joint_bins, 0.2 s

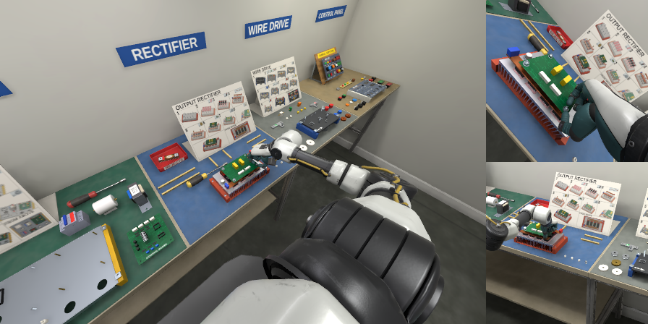R joints -12 60 103 65 -44 -11, 422 -449 80, 7 2 -100, 95 32 7, 7, tips 18 31 106, 18 63 108, 7 43 74, -9 40 64, -22 39 59. Torso joints 447. Base. Head -40 48. Camera 51 -57 699, 51 -43 -74, -64 -77 0

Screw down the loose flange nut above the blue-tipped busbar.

152 123 105 177 96 48 17 128 128 128 128 128 127 128 128 128 128 128 129 128 128 128 128 128 128 128 128 128
